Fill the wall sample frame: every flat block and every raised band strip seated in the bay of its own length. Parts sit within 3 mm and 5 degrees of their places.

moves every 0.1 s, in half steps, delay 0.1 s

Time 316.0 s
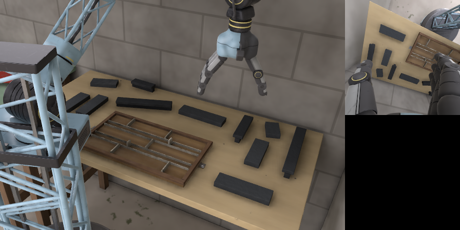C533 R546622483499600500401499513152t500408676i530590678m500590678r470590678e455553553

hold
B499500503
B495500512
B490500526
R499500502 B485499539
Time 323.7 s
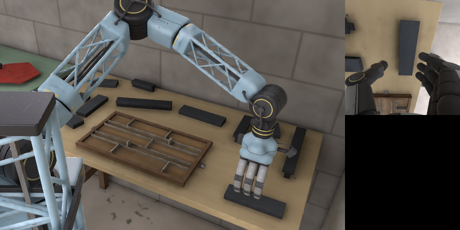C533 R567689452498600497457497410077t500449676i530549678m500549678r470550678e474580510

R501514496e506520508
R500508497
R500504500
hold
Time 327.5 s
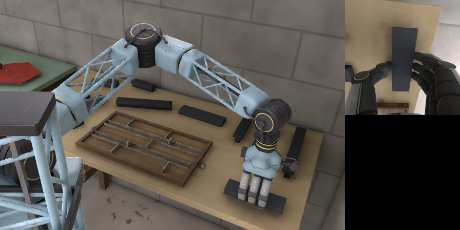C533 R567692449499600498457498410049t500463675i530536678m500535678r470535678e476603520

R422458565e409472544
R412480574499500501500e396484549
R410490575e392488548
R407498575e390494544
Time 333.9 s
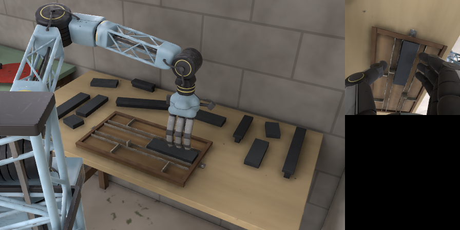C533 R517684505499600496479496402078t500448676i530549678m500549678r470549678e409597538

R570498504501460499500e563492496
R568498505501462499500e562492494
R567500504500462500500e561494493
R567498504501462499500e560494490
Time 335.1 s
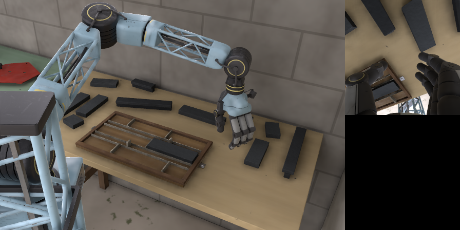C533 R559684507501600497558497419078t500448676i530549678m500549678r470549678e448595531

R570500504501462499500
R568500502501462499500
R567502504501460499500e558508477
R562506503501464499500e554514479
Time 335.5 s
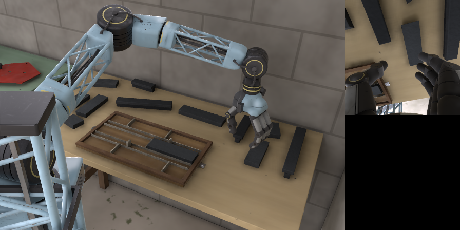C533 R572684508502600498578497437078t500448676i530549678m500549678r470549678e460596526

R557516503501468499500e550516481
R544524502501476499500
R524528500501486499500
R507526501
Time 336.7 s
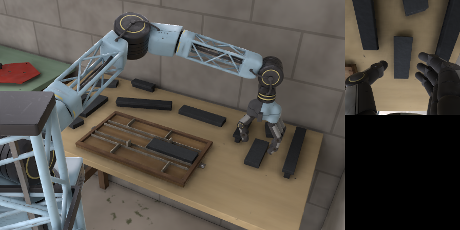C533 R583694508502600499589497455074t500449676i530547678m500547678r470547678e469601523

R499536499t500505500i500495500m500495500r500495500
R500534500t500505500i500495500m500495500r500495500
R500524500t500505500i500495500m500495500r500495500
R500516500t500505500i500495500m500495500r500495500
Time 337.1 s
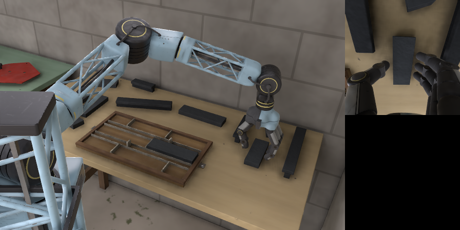C533 R583700508502600499590497455063t500455676i530541678m500541678r470541678e470605524

R500508500t500505500i500495500m500495500r500495500
Rt500505500i500495500m500495500r500495500
Rt500505500i500495500m500495500r500495500
Rt500506500i500495500m500495500r500495500
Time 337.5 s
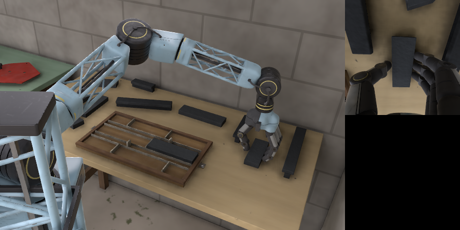C533 R583701508503600499589497455053t500460676i530536678m500536678r470536678e470605524

Rt500501500i500499500m500499500r500499500
Rt500510498i500496499m500496499r500496499
Rt500519495i500491498m500492498r500491498
Rt500526492i500487497m500488497r500487497
R499490499m500488497
R499472499t500525493i500486497m500486497r500486497
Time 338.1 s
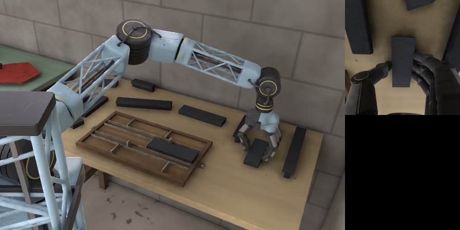C533 R583701508502600499589497455049t500463676i530535678m500535678r470535678e470605524

R494448500500494500500
R483428504500488500500e476462500
R469428507500480500500
R455448511499470499500
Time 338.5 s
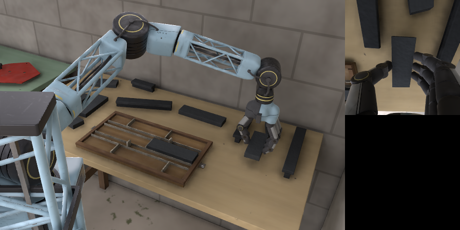C533 R580689509503600499593497462049t500462676i530535678m500535678r470535678e465598524

R447470511499464499500
R441486511499460501500e450468511
R441494511499460501500
R444498511499462501500
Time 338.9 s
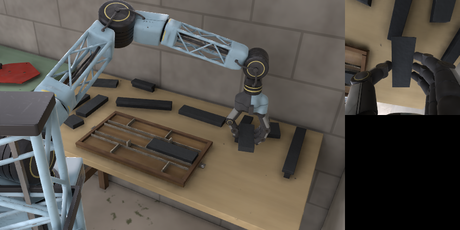C533 R569685511503600500599497488049t500462676i530535678m500535678r470535678e455590526

R443498513500462500500
R442498510500462500500e452472505
R442500510499462501500
R443500513499462501500
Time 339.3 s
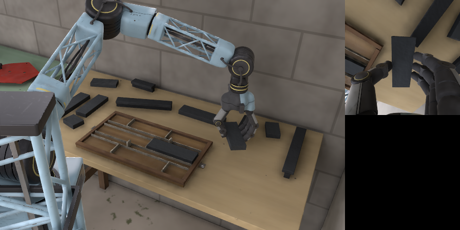C533 R557685513503600500599497515049t500462676i530535678m500535678r470535678e445584527

R443498513500460500500
R444496511500462500500e453468495
R442498510499462501500e455472497
R444500511499462501500e456472495
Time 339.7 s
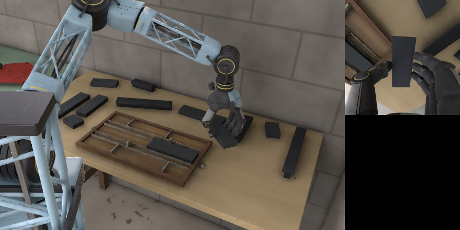C533 R546685516503600501591497542049t500462676i530535678m500535678r470535678e435577526

R444498511500462500500e456468492
R443498513500462500500e456468489
R443498513499460501500e457468488
R442498510499460501500e460468485
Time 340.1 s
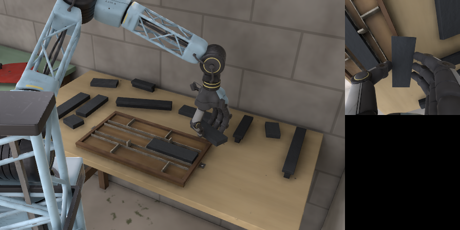C533 R534685518502600502576497565049t500462676i530535678m500535678r470535678e427571524

R444498511500462500500e458468484
R442500510500462500500e459470482
R447502511500464500500e465472485
R452506511499468501500e471478487
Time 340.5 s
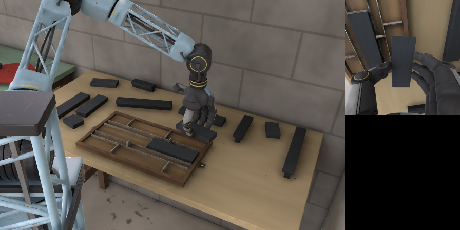C533 R523686520502600503556497583049t500462676i530535678m500535678r470535678e418564521

R464512507499476501500e483486492
R478520504500486500500e493498499
R492520500500494500500
R497516500
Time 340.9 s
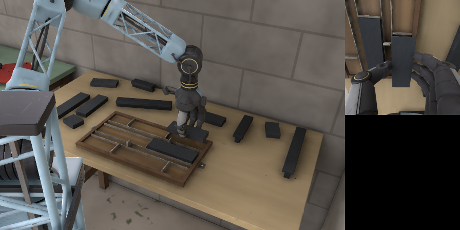C533 R518689521501600502545497589049t500462676i530535678m500535678r470535678e416563520

hold
R500502500
hold
hold
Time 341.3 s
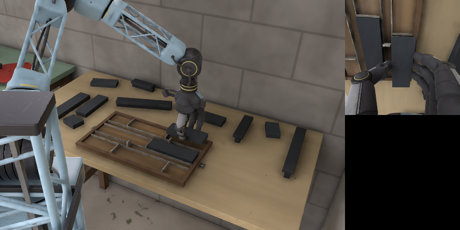C533 R518691521501600502545497589049t500462676i530535678m500535678r470535678e416564521

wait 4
R499504499
R498508496
R500516497
R500520500
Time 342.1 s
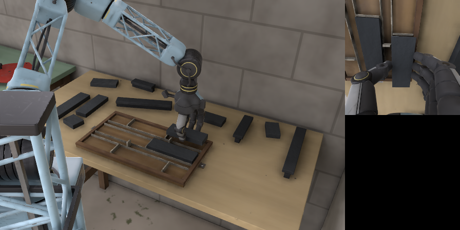C533 R517692521501600502545497589049t500462676i530535678m500535678r470535678e417564521

R499522501
R497518500
R499512499
R501508499e502508504
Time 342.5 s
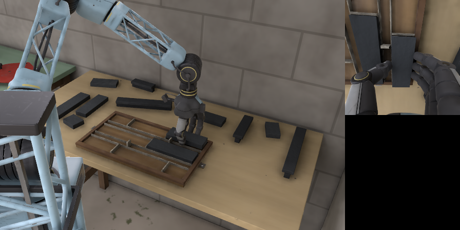C533 R517696521501600502545497589049t500462676i530535678m500535678r470535678e418566522

Re500506503
R500500500
hold
hold
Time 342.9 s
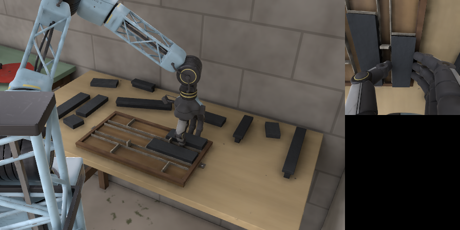C533 R517697521501600502545497589049t500462676i530535678m500535678r470535678e418566522

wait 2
R499500499t500512497i500493498m500493498r500493498
Rt500501500i500499500m500499500r500499500
Rt500499500i500501500m500501500r500501500
hold
Rt500500499i500501500m500501500r500501500
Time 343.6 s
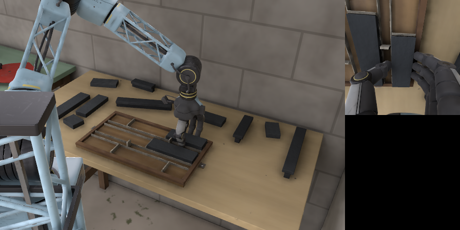C533 R517697521501600502545497589053t500460676i530536678m500536678r470536678e418566522

Rt500500499i500501500m500501500r500501500
Rt500496500i500505500m500505500r500506500
Rt500491500i500508500m500508500r500509500
Rt500489500i500511500m500511500r500511500
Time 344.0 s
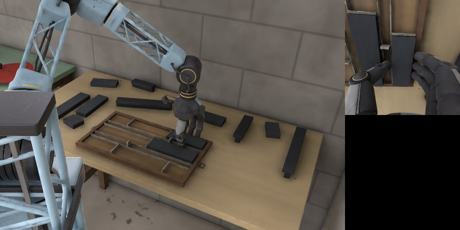C533 R517697521501600502545497589060t500457676i530540678m500541678r470541678e418566522

Rt500491500i500509500m500509500r500508500
Rr500505500
Rt500494501
R500500497t500494501
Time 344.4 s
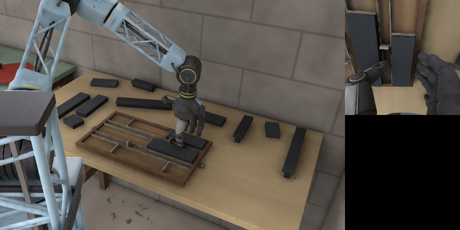C533 R517697521501600502545497589074t500452676i530549678m500549678r470549678e418566522

Rt500493501
Rt500493500
Rt500492500
R498500496
R498498496t500491500
R498488496
R500472497t500490500
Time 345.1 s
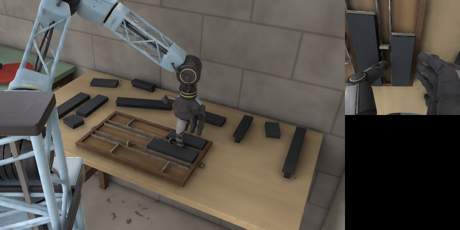C533 R517696521501600502545497589075t500451676i530549678m500549678r470549678e418566522

R503454511t500490500e488486492
R512442535e486492495
R523448567500500500500t500499500e493506505
R534464590500502500500t500505500e509526517
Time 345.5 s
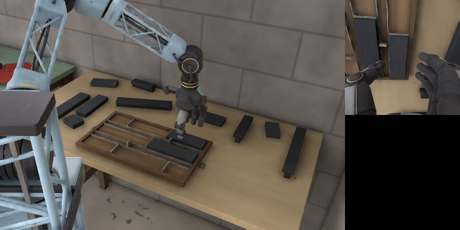C533 R520686528501600502545497589084t500442676i530549678m500549678r470549678e416564521

R539482606t500506500e521542527
R541494613500502500500e528550531
R541502613e533552530
R542504611503502500500e540554528
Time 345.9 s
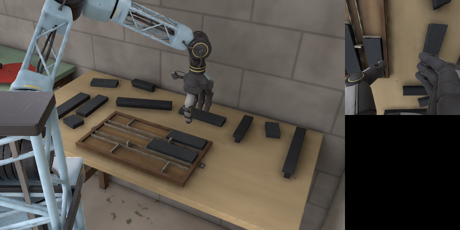C533 R528684550501600501547498588078t500447676i530549678m500549678r470549678e421574527

R538512604503502500500e539554525
R533518592e539552522
R523526567
R514530535
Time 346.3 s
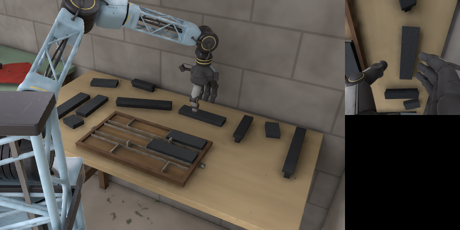C533 R535687568501600501548498588078t500448676i530549678m500549678r470549678e429585532

R505528513
R502518504
R501508501
R501504499
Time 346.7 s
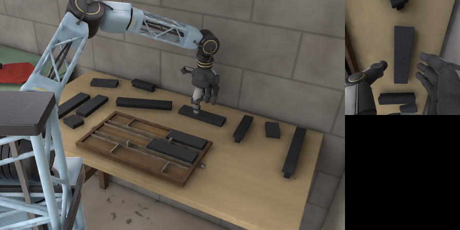C533 R535692570501600502547497588078t500448676i530549678m500549678r470549678e430587532

hold
hold
hold
R500510497t500502500i500498500m500498500r500498500
R503522497t500505500i500495500m500495500r500495500
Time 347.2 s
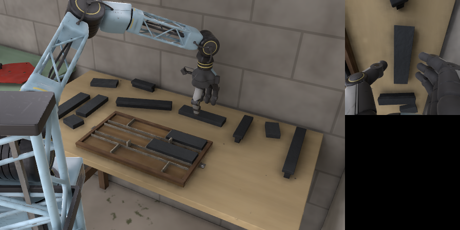C533 R535692570501600503547497588078t500448676i530549678m500549678r470549678e430587533

R503534497
R501536499t500505500i500495500m500495500r500495500e503522508
R500530500t500505500i500495500m500495500r500495500
R500522500t500505500i500495500m500495500r500495500
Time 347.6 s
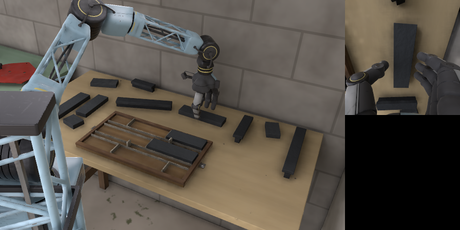C533 R536698569501600502547497588068t500453676i530544678m500544678r470544678e431591534

R500514500t500505500i500495500m500495500r500495500
R500508500t500505500i500495500m500495500r500495500
R500504500t500505500i500495500m500495500r500495500
Rt500505500i500495500m500495500r500494500
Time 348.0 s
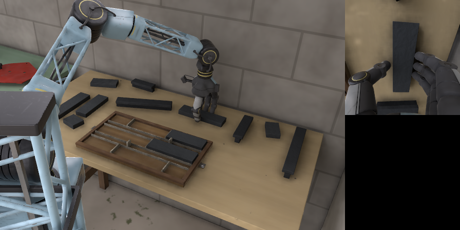C533 R536701569501600503547497588057t500458676i530538678m500538678r470538678e432592534

Rt500505500i500500499m500499500r500494500
Rt500501500i500499500r500499500
Rt500509498i500495499m500495499r500496499
Rt500519495i500490498m500490498r500491497
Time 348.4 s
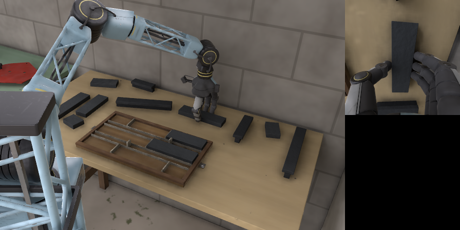C533 R536701569501600503547497588050t500461676i530536678m500535678r470535678e432592534

Rt500525492i500487497m500487497r500487496
hold
R500496500t500525493i500487497m500487497r500487497
R500480500
R497460497t500524493
R488436486e478464488
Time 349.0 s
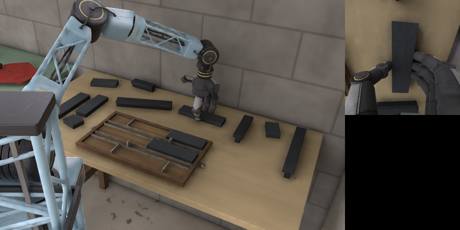C533 R536699569501600503547497588049t500462675i530535678m500535678r470534678e431590533

R476426470e464450483
R455436446e447438479
R438456425e436434475
R428478413e432438474
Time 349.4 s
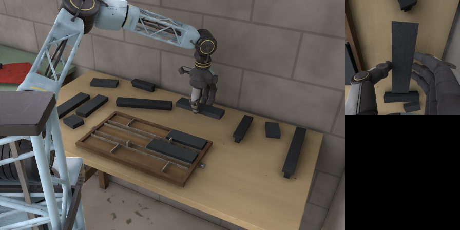C533 R530687561501600503547497588049t500462675i530535678m500535678r470534678e421578529

R428490410497498500500
R426498409
R426500409499498501500e442448466
R426498409e443452465
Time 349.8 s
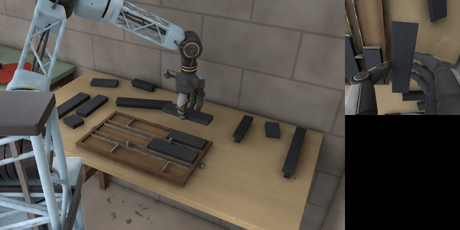C533 R515685543502600503547497588049t500462675i530535678m500535678r470534678e409566522

R426498409499498501500e446452462
R428498410497498500500e448452459
R428500410e453452457
R426500409e455454454
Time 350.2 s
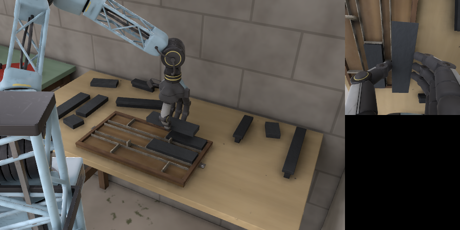C533 R500685525502600503546496589049t500462675i530535678m500535678r470534678e398556514

R426500409499498501500e456454450
R426500409e458456448
R428500413e462458447
R435504420497498500500e468464452
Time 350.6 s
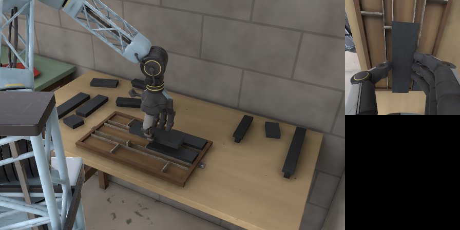C533 R485685507502600504545496589049t500462675i530535678m500535678r470534678e390546503

R446508432e477472463
R464516456e491486481
R480518477e501498499
R494518492e506508508
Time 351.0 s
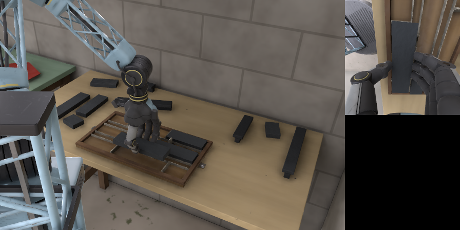C533 R475688495502600503544496590049t500462675i530535678m500535678r470534678e388542497

R499510499e505506510
R500504500e503504506
R501500501e503502503
Re501502501
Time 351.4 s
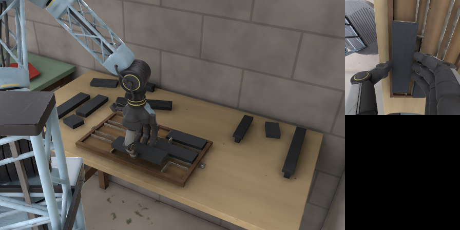C533 R475690494501600503544497590049t500462675i530535678m500535678r470534678e389543499

hold
hold
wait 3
R499504499
R497508500
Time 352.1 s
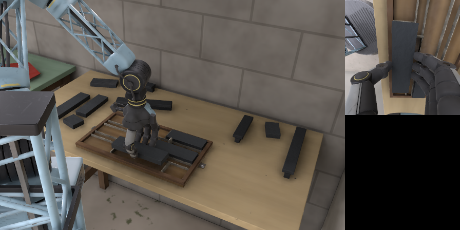C533 R475690494501600503544497590049t500462675i530535678m500535678r470534678e389543499

R497514500
R499518499
R501520499
R500518500
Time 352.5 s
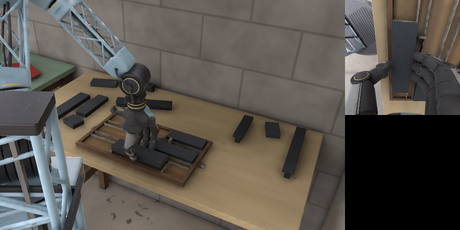C533 R475694494501600503544497590049t500462675i530535678m500535678r470534678e391544501

R500512500
R499506499e504506504
R500502500e500504503
Re500502500
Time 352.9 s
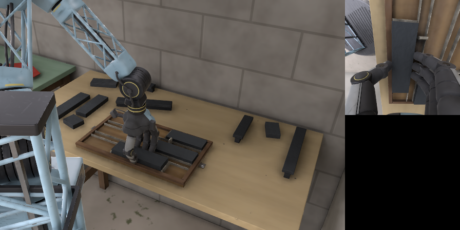C533 R475696494501600503544497590049t500462675i530535678m500535678r470534678e392545502

hold
hold
Re508492491
Re522476476
Re532466464
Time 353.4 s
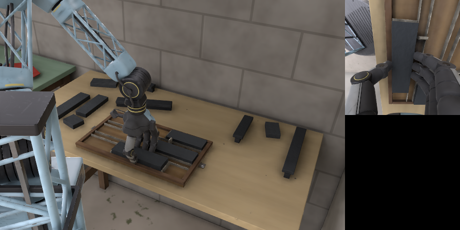C533 R475696495501600502544497590049t500462675i530535678m500535678r470534678e394543501

Re536464460
Re536466460
Re535470461
Re534472463
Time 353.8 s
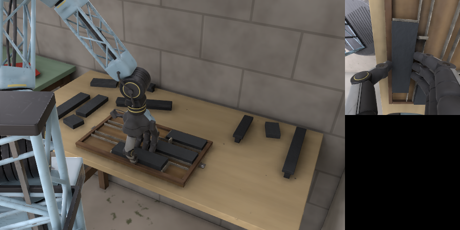C533 R475696495501600503544497590049t500462675i530535678m500535678r470534678e402536493

Re534474463
Re532476464
Re531478466
Re530480467
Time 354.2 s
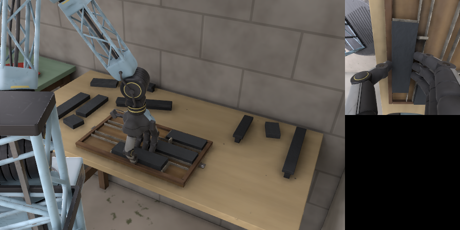C533 R475696494501600503544497590049t500462675i530535678m500535678r470534678e408532486

Re528482469
Re527484470
Re526486472
R501496499e524486473
